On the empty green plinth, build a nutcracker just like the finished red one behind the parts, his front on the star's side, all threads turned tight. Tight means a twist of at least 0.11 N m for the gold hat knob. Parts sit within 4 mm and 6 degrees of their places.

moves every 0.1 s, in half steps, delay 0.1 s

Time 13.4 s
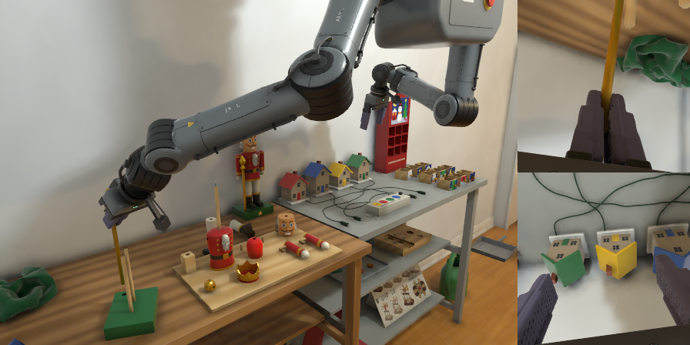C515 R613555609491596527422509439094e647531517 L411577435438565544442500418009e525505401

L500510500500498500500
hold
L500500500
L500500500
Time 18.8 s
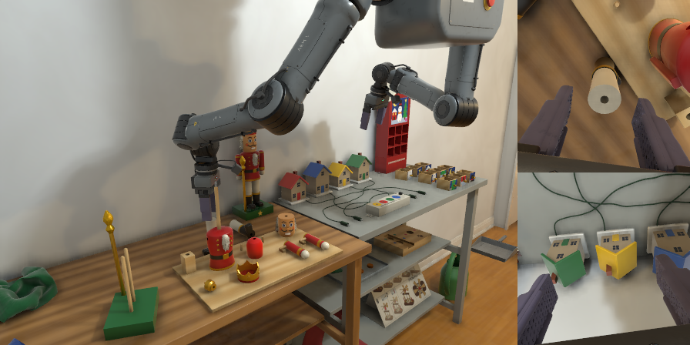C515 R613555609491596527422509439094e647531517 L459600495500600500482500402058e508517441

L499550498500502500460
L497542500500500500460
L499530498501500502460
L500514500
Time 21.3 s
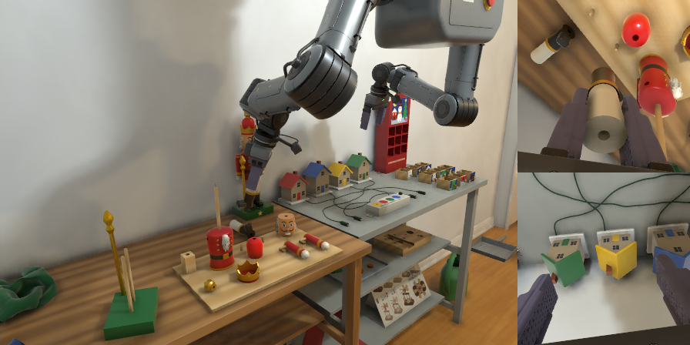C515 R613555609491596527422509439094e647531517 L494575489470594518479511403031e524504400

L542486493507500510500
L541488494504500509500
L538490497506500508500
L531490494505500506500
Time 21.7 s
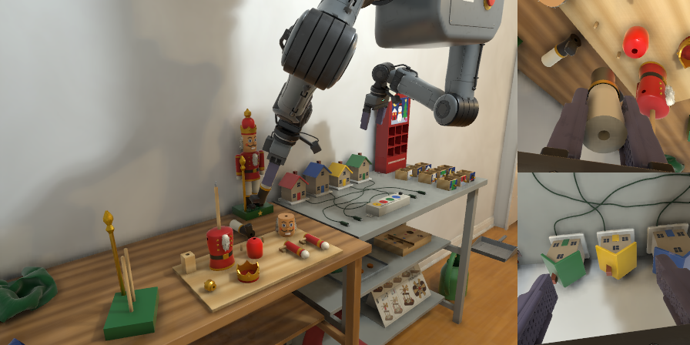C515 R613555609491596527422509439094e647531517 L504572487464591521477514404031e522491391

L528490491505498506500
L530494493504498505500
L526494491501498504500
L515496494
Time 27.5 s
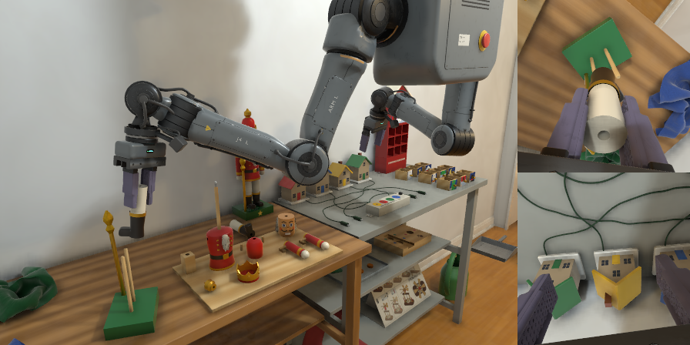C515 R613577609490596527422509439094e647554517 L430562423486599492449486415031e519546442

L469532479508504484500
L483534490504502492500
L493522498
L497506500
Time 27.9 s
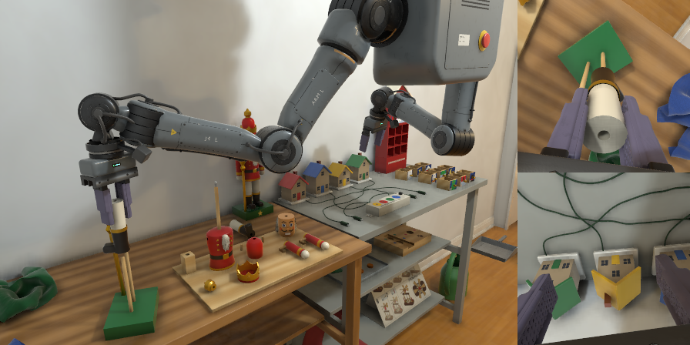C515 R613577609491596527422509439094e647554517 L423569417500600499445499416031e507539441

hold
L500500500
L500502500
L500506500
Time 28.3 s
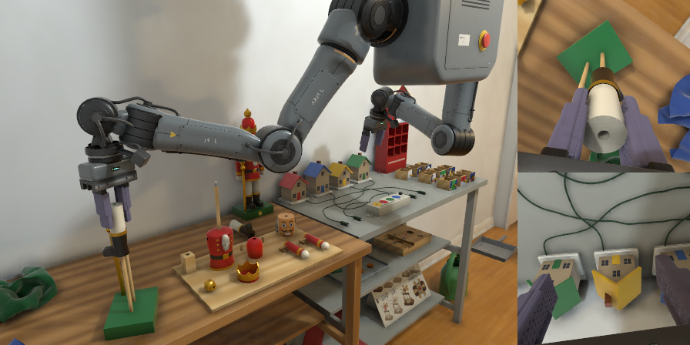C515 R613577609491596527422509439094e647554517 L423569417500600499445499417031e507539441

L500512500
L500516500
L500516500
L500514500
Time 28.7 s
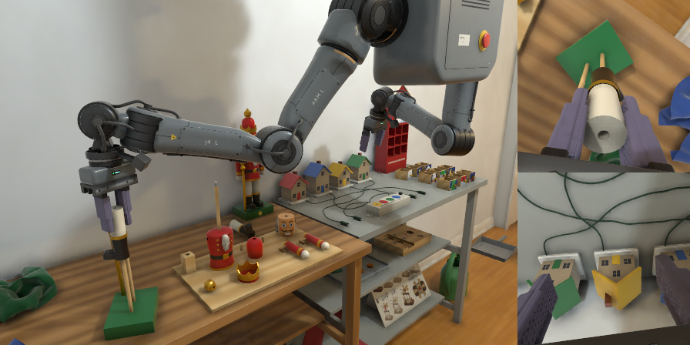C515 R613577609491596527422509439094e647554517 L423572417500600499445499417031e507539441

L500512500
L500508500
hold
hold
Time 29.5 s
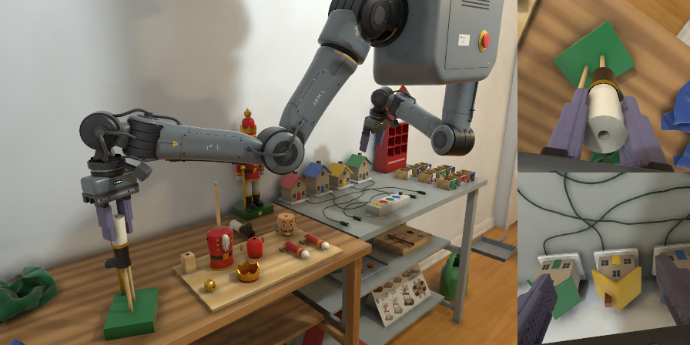C515 R613577609491596527422509439094e647554517 L423577417500600499445499417031e508540442

L500562500
L500566500
L500568500498500501500
L500568500
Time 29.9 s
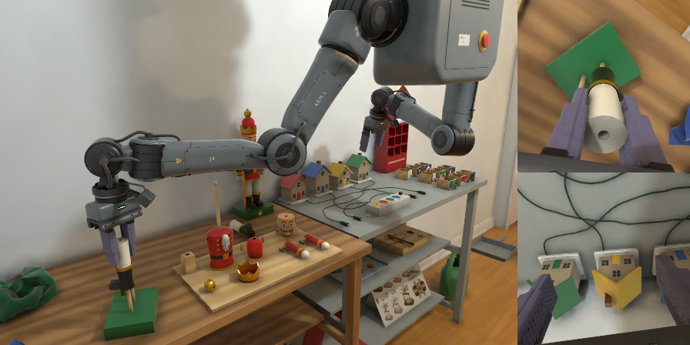C515 R613577609491596527422509439094e647554517 L423591417500600499445499416031e510541442

L500564500
L500550500
L500534500500500500516
L500518500
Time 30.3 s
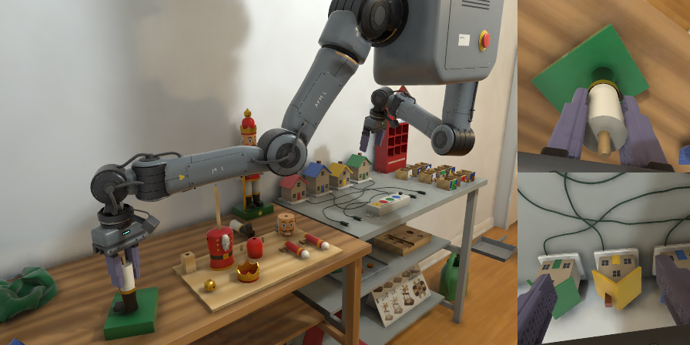C515 R613577609491596527422509439094e647554517 L423604417500600499445499417031e510541443

hold
hold
hold
hold
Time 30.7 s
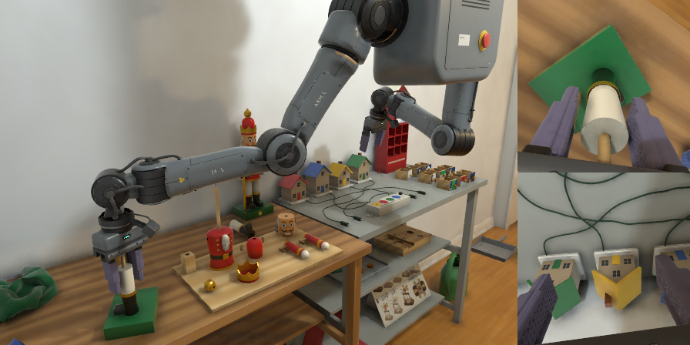C515 R613577609491596527422509439094e647554517 L423605417500600499445499417047e509541443

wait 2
L500484500
L500468500
L500456500
L500450500
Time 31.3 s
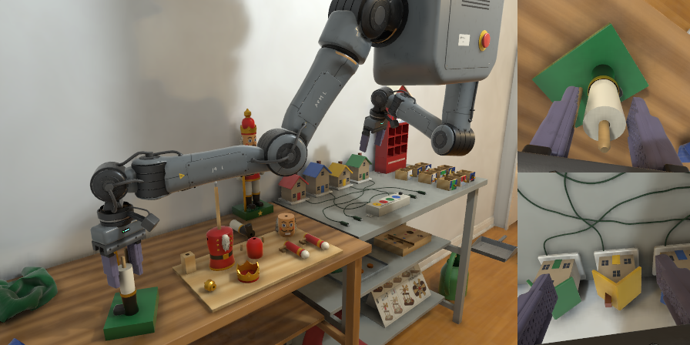C515 R613577609491596527422509439094e647554517 L423601417500600499445499417047e510541443

L500446500
L500448500500500500511
L500454500
L500464500
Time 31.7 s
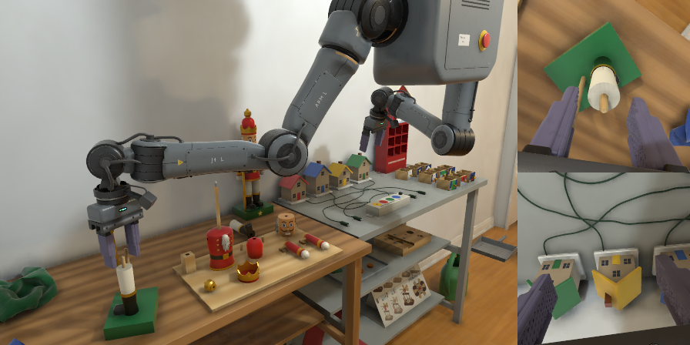C515 R613577609491596527422509439094e647554517 L423589417499600498445498417047e510541443

L498480501
hold
hold
hold
hold
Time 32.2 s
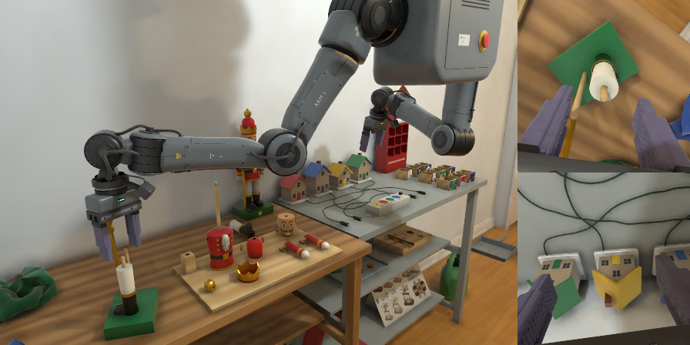C515 R613577609491596527422509439094e647554517 L423586417500600499445499417058e510541442

hold
R500496500 L500496500
R500484500e500484500 L500484500e500486500
R500468500e500466500 L500468500e502468499
R498456501e498458501 L500456500e500458500
R500448500e493458500 L500448500e499458498
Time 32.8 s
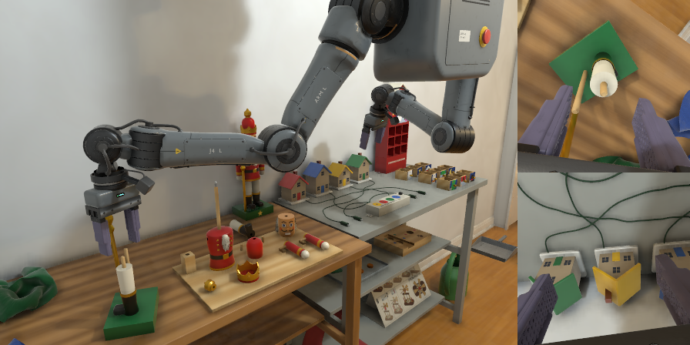C515 R613573609491596527422509439094e646551517 L423582417500600499445499416058e510538442

R500454500e494460499 L500454500e499460498
R500460500e500460500 L500460500e500460500
R502460499e500460500 L503462500e500460500
R500462500e502460499 L500460500e500460500
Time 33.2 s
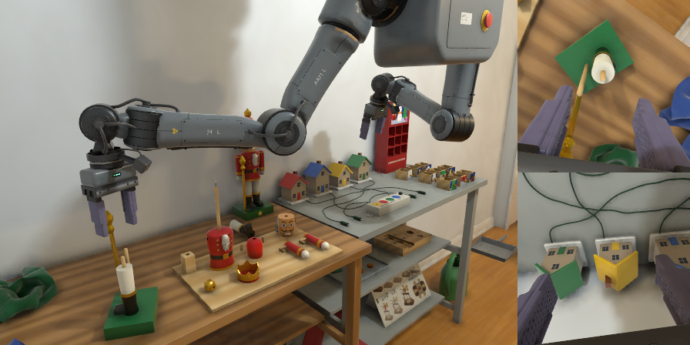C515 R613563609490596527422509439094e645542517 L423571417500600499445499417058e510528442

R500466500e503460500 L500464500e500460500
R500474500e512460499 L500474500e501460502
R500488500
L500498500
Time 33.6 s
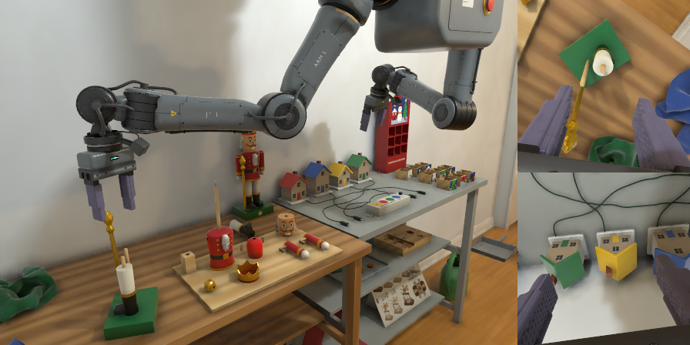C515 R613556609491596527422509439094e646533517 L423564417500600498445499417058e510520442

hold
hold
R500498500
L500500503500502500500
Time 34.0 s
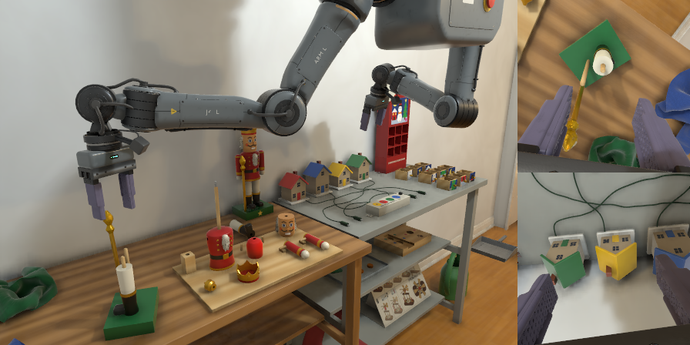C515 R613556609491596527422509439094e647532517 L423564417500600499445499417058e510519442

L496498521500506500500
L491498542500510500500
L490498553500522500500
L494498555500532500500
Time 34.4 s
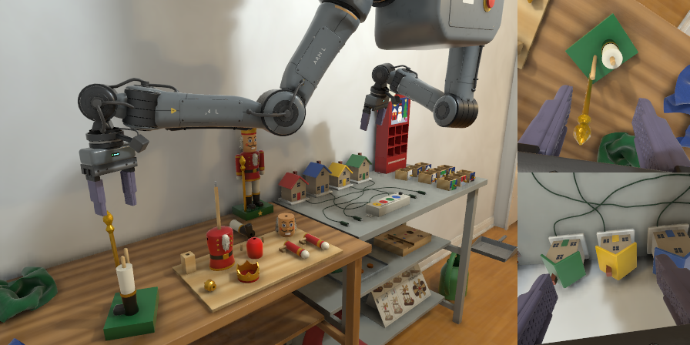C515 R613555609491596527422509439094e647532517 L422563423500600498440499420058e510519444

L498498554500536500500
L501500554502538499500
L501500554502538499500
L503500553500536500500
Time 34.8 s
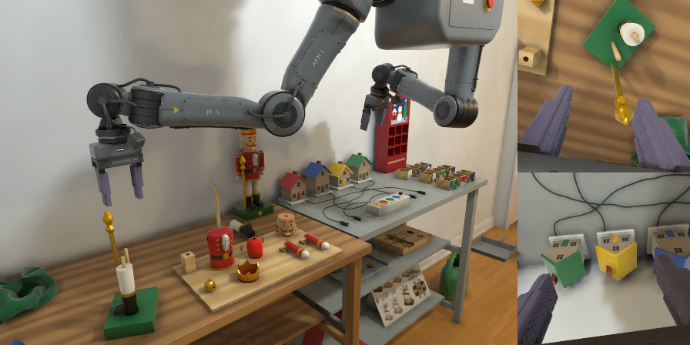C515 R613555609491596527422509439094e647532517 L421563435500600499420499440058e510520448

L505504554500536500500
L508504554501538502500
L508504554501538502500
L510506553502536499500
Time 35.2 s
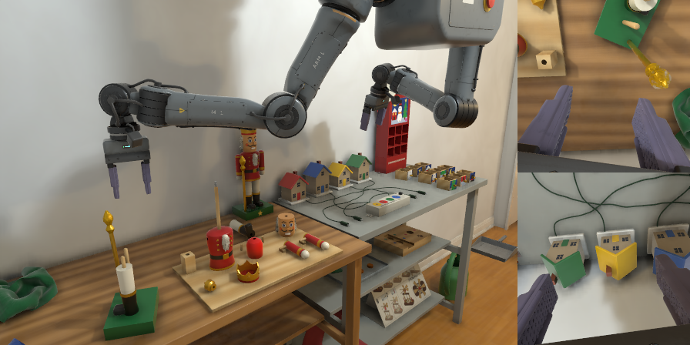C515 R613555609491596527422509439094e647532517 L422564447499600499406498465058e512522453

L511506552502536499500
L513506550500538500500
L514506552500538500500
L514508552500536500500
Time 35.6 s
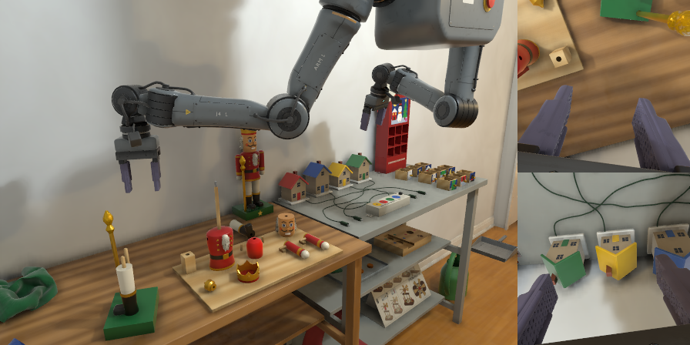C515 R613555609491596527422509439094e647532517 L425565459499600500400499493058e514523458

L516508551500536500500
L517510550502536499500
L517510550502536499500
L517510550500536500500
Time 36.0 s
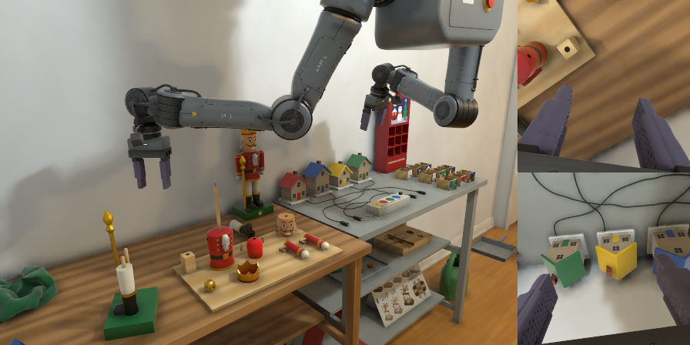C515 R613555609491596527422509439094e647532517 L428567470499600500402499521058e517524462

L520510550500538500500
L522512549502538499500
L521514547502536499500
L521514547500536500500
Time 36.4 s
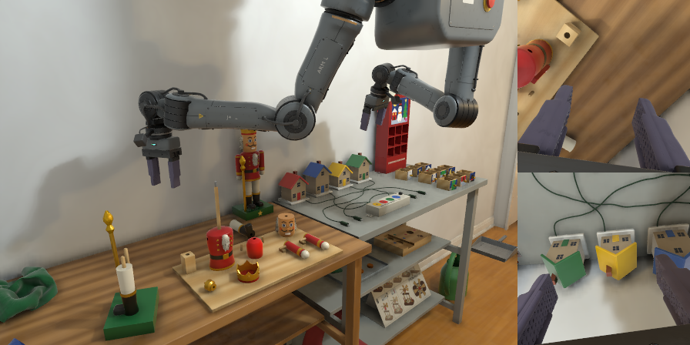C515 R613555609491596527422509439094e647532517 L433569481500600501412499548058e520525466

L523514547500536500500
L525516546500538500500
L525516543500538500500
L525518543500536500500
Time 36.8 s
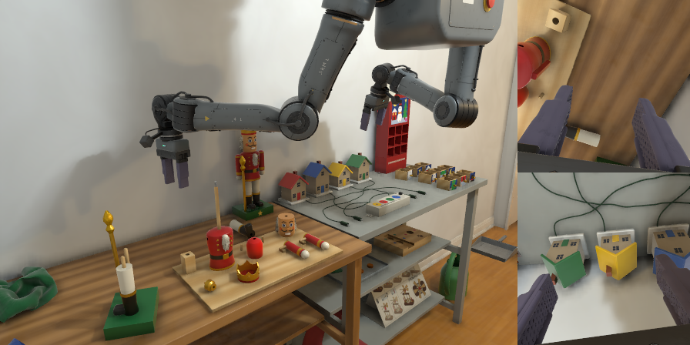C515 R613555609491596527422509439094e647532517 L438573491500600500429499571058e523526469

L525518543502536499500
L525518543502538499500
L527520542500536500500
L527522539500536500500
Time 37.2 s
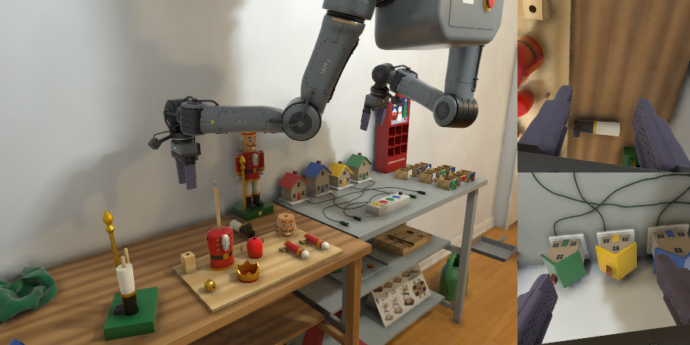C515 R613555609491596527422509439094e647532517 L444577501500600501452499588058e525527471

L527522539500536500500
L527522539500538500500
L529524538500538500500
L529524538502536499500
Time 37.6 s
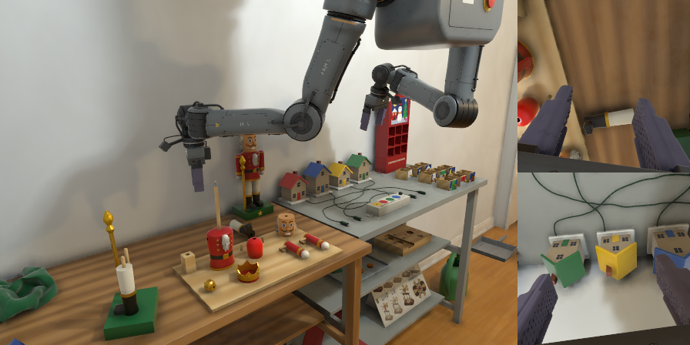C515 R613555609491596527422509439094e647532517 L450582510500600500479500598058e527527471

L531526537500536497500
L529526535500536500500
L530528533500538500500
L531530531500538500500
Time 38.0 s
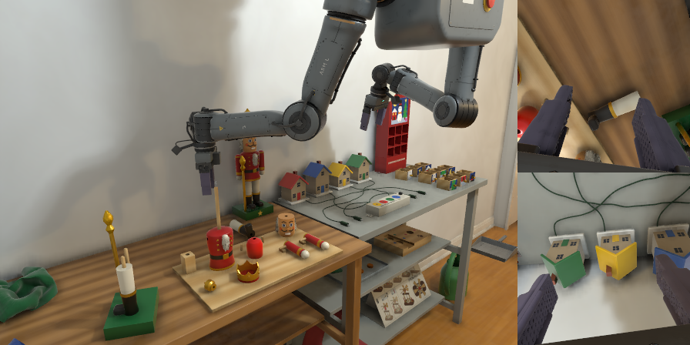C515 R613555609491596527422509439094e647532517 L456588518501600500507500600058e527527471

L531532531500536500500
L532534529502536499500e497500492
L529534525502536499500e495500494
L529536525500536500500e490498493
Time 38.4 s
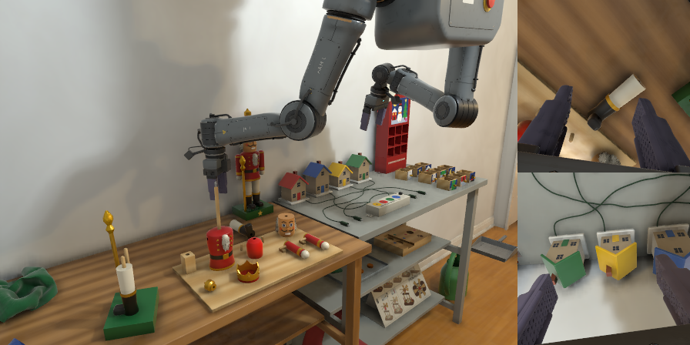C515 R613555609491596527422509439094e647532517 L463595524501600500535500594058e526527469

L528538524500538500500
L529538521500538500500
L529540518500536500500
L528542517500536500500
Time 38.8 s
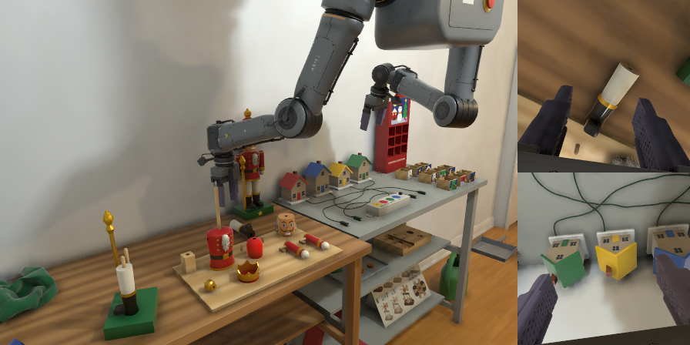C515 R613555609491596527422509439094e647532517 L470603529501600499560500580058e523526468

L525546513500538500500
L520546510500536500500
L515544506502526499500
L508538504502516499500
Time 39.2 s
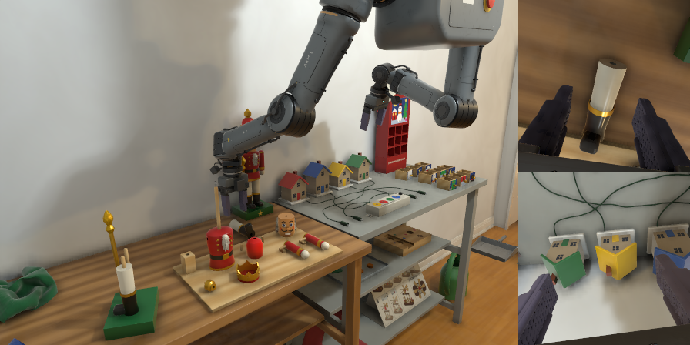C515 R613555609491596527422509439094e647532517 L475614532501600498579501561058e518524467

L504522502
hold
hold
L502512499
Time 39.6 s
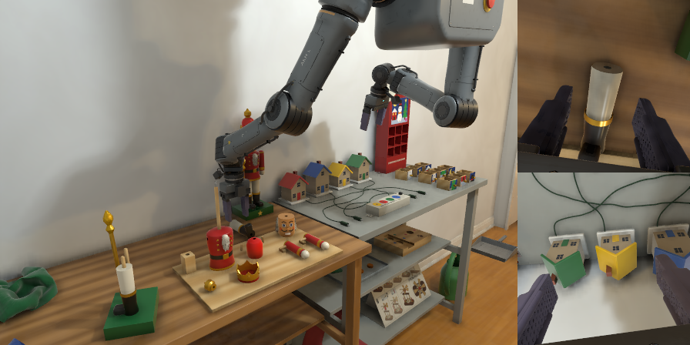C515 R613555609491596527422509439094e647532517 L475618532501600499582500557058e516523469

L502526499
L502538499
L500542500501498502460
L500534500501498502460
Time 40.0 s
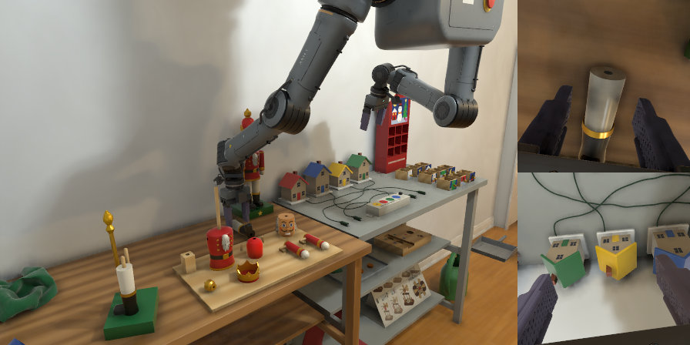C515 R613555609491596527422509439094e647532517 L476624532501600499582500558058e516522471

L500524500500500500460
L498512501
hold
L502500499500500500460
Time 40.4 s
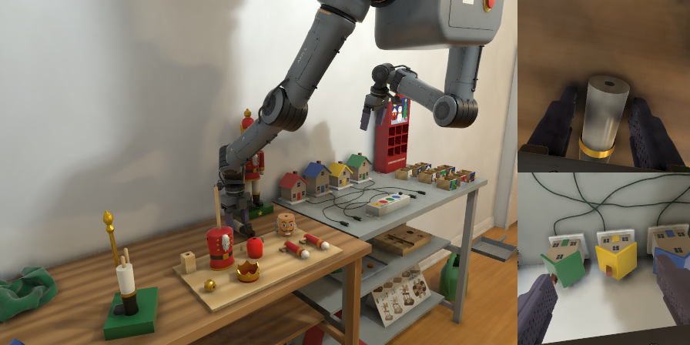C515 R613555609491596527422509439094e647532517 L476628532501600499582500558043e515521474

L502500499500500500464
hold
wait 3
L500478500e510508483
L500454500501500502500
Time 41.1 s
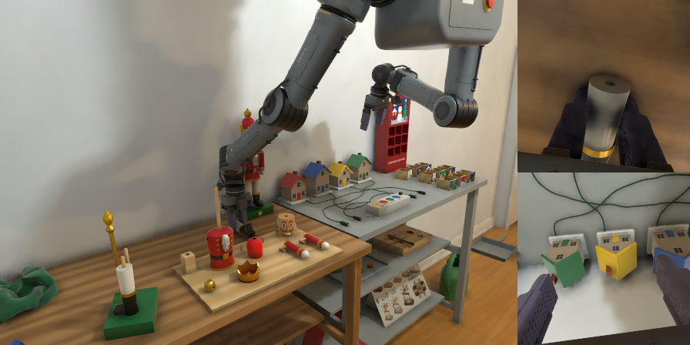C515 R613555609491596527422509439094e647532517 L476628532501600499582500558030e515521474

L501436494506502505500
L501428492516502511500
L505426481522504516500e534520399
L512430473526506518500e538514388
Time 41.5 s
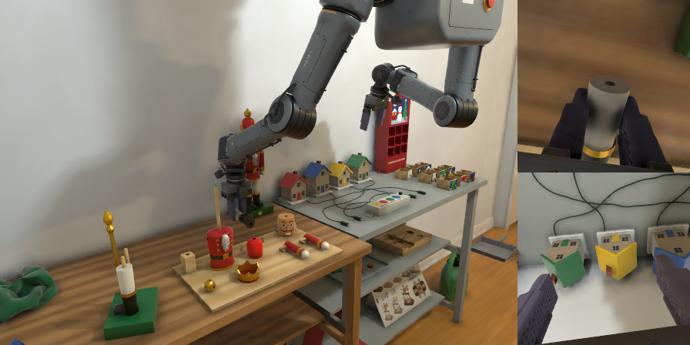C515 R613555609491596527422509439094e647532517 L476615531496600505582500557030e519525461

L516436465529506518500e535502378
L518440461532506519500e529488373
L522446453532506519500e528472368
L526454448530506517500e530460371
